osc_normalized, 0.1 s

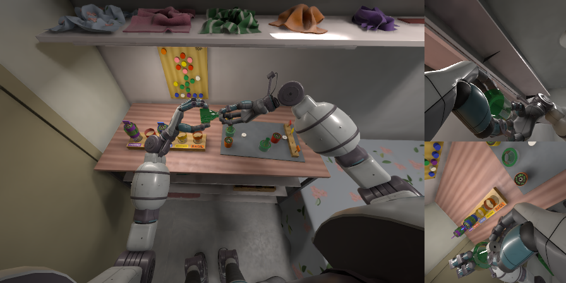R 561 -125 342, 1 100 1, 23 1 -97, 21, tips 22 38 152, 33 81 154, 8 78 154. L 565 -46 340, 0 -100 0, -54 0 -84, 57, tips 22 -19 153, 33 -96 154, 9 -96 154. Base. Head -8 53. Camera 121 -11 746, 60 -9 -80, -15 -99 0

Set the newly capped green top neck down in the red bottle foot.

[0.000, 0.000, 0.000, 0.002, 0.254, -0.008, 0.91, 0.000, 0.000, 0.000, 0.000, 0.000, 0.000, 0.000, 0.000, 0.000, 0.003, 0.000, 0.001, -0.002, -0.252, -0.011, 0.29, 0.000, 0.000, 0.000, 0.000, 0.000, 0.000, 0.000, 0.000, 0.000, 0.000, 0.000, 0.000, 0.000, 0.000]
